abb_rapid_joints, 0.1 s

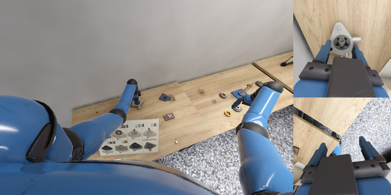R joints 29 50 50 0 -100 -19, 625 -512 246, 0 0 -100, -17 -99 0, 94. L joints 6 31 52 6 -82 -79, 617 248 72, 3 -9 -100, -95 -30 0, 62. Torso joints 845. Base. Head 15 55. Camera 101 19 910, 55 15 -82, 26 -97 0
T_ROB_R: MoveAbsJ [28.5,49.8,49.8,0.0,-99.6,-18.8], vmax, fine, tool0;
T_ROB_R: g_MoveTo 94.0;
T_ROB_L: MoveAbsJ [5.7,31.5,51.8,5.6,-81.9,-79.1], vmax, fine, tool0;
T_ROB_L: g_MoveTo 62.0;
Set_torso [845.0];
Set_base [0.0,0.0,0.0];
Set_head [15.2,54.9];

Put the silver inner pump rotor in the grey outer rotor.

T_ROB_R: MoveAbsJ [28.5,49.9,49.5,0.0,-99.5,-18.8], vmax, fine, tool0;
T_ROB_L: MoveAbsJ [4.7,32.3,58.2,3.5,-89.7,-77.8], vmax, fine, tool0;
Set_base [0.1,0.1,0.0];
